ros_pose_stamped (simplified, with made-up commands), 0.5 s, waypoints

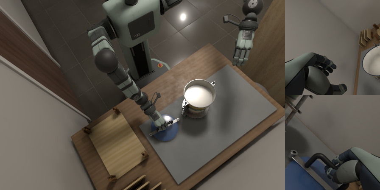R 587 -149 60, 38 14 -91, 92 3 39, 0, tips 13 40 102, 18 44 105, 3 35 102, -10 37 102. L 561 214 345, 29 -28 -91, -65 64 -41, 40, tips 13 -13 104, 18 -65 105, 4 -66 105, -10 -66 102. Base. Camera 802 -250 1031, -41 8 -91, 48 87 -14
right_pose: {position: {x: 0.5866, y: -0.1489, z: 0.0595}, orientation: {x: 0.671, y: 0.711, z: 0.188, w: 0.093}}
right_gripper: {position: 0.0000}
right_thumb: {thumb_x: 0.0135, thumb_y: 0.0397, thumb_z: 0.1017}
right_index: {index_x: 0.0182, index_y: 0.0438, index_z: 0.1051}
right_middle: {middle_x: 0.0035, middle_y: 0.0350, middle_z: 0.1018}
right_ring: {ring_x: -0.0102, ring_y: 0.0368, ring_z: 0.1016}
left_pose: {position: {x: 0.5609, y: 0.2141, z: 0.3455}, orientation: {x: -0.378, y: 0.902, z: -0.191, w: 0.083}}
left_gripper: {position: 0.0397}
left_thumb: {thumb_x: 0.0131, thumb_y: -0.0132, thumb_z: 0.1040}
left_index: {index_x: 0.0177, index_y: -0.0653, index_z: 0.1051}
left_middle: {middle_x: 0.0036, middle_y: -0.0658, middle_z: 0.1050}
left_ring: {ring_x: -0.0101, ring_y: -0.0661, ring_z: 0.1025}
base: {forward: 0.0000, left: 0.0000, turn_left: 0.000}

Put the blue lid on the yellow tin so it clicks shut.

right_pose: {position: {x: 0.5865, y: -0.1436, z: 0.2464}, orientation: {x: 0.656, y: 0.722, z: 0.199, w: 0.091}}
right_thumb: {thumb_x: 0.0200, thumb_y: 0.0688, thumb_z: 0.0816}
right_index: {index_x: 0.0152, index_y: 0.0201, index_z: 0.0915}
right_middle: {middle_x: 0.0046, middle_y: 0.0311, middle_z: 0.0996}
right_ring: {ring_x: -0.0094, ring_y: 0.0347, ring_z: 0.1004}
left_pose: {position: {x: 0.5607, y: 0.2140, z: 0.3456}, orientation: {x: -0.378, y: 0.902, z: -0.191, w: 0.083}}
left_gripper: {position: 0.0396}
left_thumb: {thumb_x: 0.0132, thumb_y: -0.0132, thumb_z: 0.1040}
left_index: {index_x: 0.0182, index_y: -0.0650, index_z: 0.1050}
left_middle: {middle_x: 0.0036, middle_y: -0.0659, middle_z: 0.1050}
left_ring: {ring_x: -0.0101, ring_y: -0.0663, ring_z: 0.1025}
